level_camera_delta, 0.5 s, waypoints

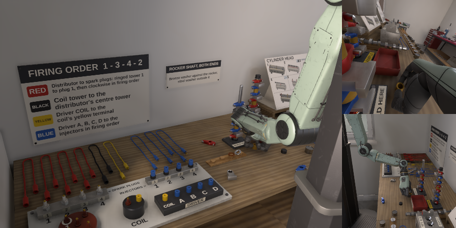R 416 696 1162, -3 94 34, 100 0 9, 7, tips 22 37 128, 24 74 130, 8 52 87, -13 49 78. Base. Camera 1501, 1 41 91, 100 -2 0

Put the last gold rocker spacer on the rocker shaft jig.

R495365504500467500493t500507498i501493498m500500491r500501493 B500500500
